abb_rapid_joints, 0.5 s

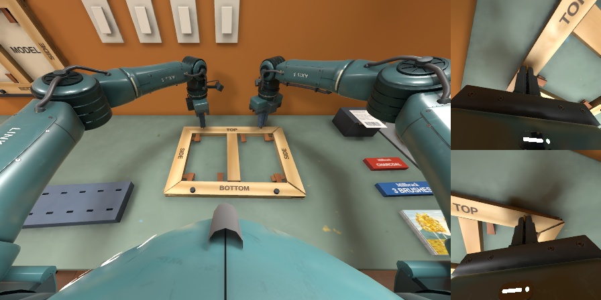R joints 98 17 -111 55 -74 79 8, 603 -147 844, 1 -1 -100, 46 -89 2, 3. L joints 93 11 -101 50 -81 84 -33, 604 93 844, 1 -1 -100, -95 -30 -1, 3. Torso joints 291. Base. Head 0 47. Camera 108 0 1218, 68 0 -73, 0 -100 0
T_ROB_R: MoveAbsJ [98.1,16.8,-111.2,55.4,-73.6,79.3,8.4], vmax, fine, tool0;
T_ROB_R: g_MoveTo 2.6;
T_ROB_L: MoveAbsJ [93.0,10.7,-100.6,50.4,-81.2,83.6,-33.3], vmax, fine, tool0;
T_ROB_L: g_MoveTo 2.7;
Set_torso [290.7];
Set_base [0.0,0.0,0.0];
Set_head [0.0,47.1];

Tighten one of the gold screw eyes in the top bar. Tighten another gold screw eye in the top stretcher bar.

T_ROB_R: MoveAbsJ [97.7,17.0,-111.1,55.3,-73.4,78.9,8.4], vmax, fine, tool0;
T_ROB_R: g_MoveTo 0.0;
T_ROB_L: MoveAbsJ [92.2,10.4,-99.8,49.3,-81.7,84.1,-55.7], vmax, fine, tool0;
T_ROB_L: g_MoveTo 0.0;
Set_base [-0.1,0.2,0.0];
